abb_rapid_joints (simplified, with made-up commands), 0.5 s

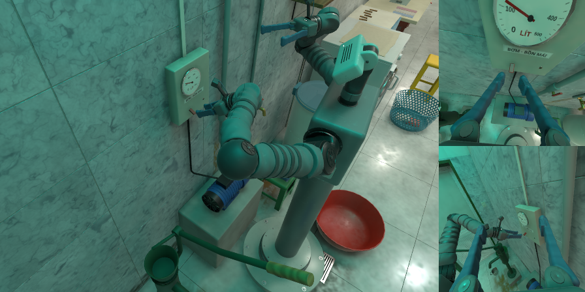R joints 86 43 -20 142 -126 87 30, 353 -58 1432, 58 81 -7, 80 -58 -12, 124. L joints 143 54 -122 141 -136 77 65, 501 191 1179, 77 -9 -63, -12 -99 0, 33. Camera 20 946 1919, 32 -61 -73, -86 -50 3
T_ROB_R: MoveAbsJ [85.6,42.6,-19.6,141.9,-125.7,87.3,29.9], v10, fine, tool0;
T_ROB_R: g_MoveTo 124.0;
T_ROB_L: MoveAbsJ [142.8,54.3,-122.2,140.8,-135.6,76.7,64.6], v10, fine, tool0;
T_ROB_L: g_MoveTo 33.4;

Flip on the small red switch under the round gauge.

T_ROB_L: MoveAbsJ [136.3,51.8,-123.5,136.5,-141.4,73.7,67.0], v80, fine, tool0;
